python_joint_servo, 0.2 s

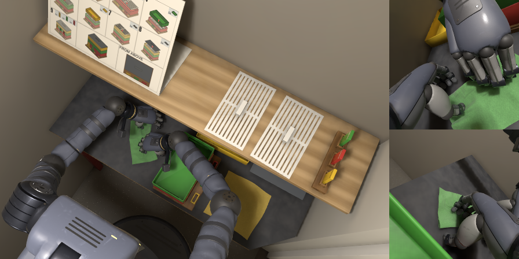R joints 58 -2 -96 57 99 -44 -61, 442 156 736, 0 1 -100, -28 96 1, 50, tips 15 14 124, 21 79 125, 4 80 125, -13 80 122, -27 82 109. L joints 17 28 -17 80 59 -64 -52, 529 229 737, 1 -1 -100, -57 82 -1, 49, tips 15 -15 124, 21 -79 125, 4 -79 125, -12 -80 122, -28 -82 109. Torso joints 724. Base. Camera 160 -166 2115, 31 16 -94, 51 -86 3
right.servo_j([1.011, -0.030, -1.679, 0.993, 1.729, -0.777, -1.062])
right.gripper.move(0.050)
right.move_thumb(0.015, 0.014, 0.124)
right.move_index(0.021, 0.079, 0.125)
right.move_middle(0.004, 0.080, 0.125)
right.move_ring(-0.013, 0.080, 0.122)
right.move_little(-0.027, 0.082, 0.109)
left.servo_j([0.296, 0.483, -0.305, 1.402, 1.037, -1.122, -0.901])
left.gripper.move(0.049)
left.move_thumb(0.015, -0.015, 0.124)
left.move_index(0.021, -0.079, 0.125)
left.move_middle(0.004, -0.079, 0.125)
left.move_ring(-0.012, -0.080, 0.122)
left.move_little(-0.028, -0.082, 0.109)
torso.move(0.724)
base.move(0.000, 0.000, 0.000)

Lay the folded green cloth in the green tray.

right.servo_j([1.001, -0.036, -1.677, 0.977, 1.730, -0.776, -1.075])
left.servo_j([0.298, 0.478, -0.307, 1.385, 1.039, -1.114, -0.914])
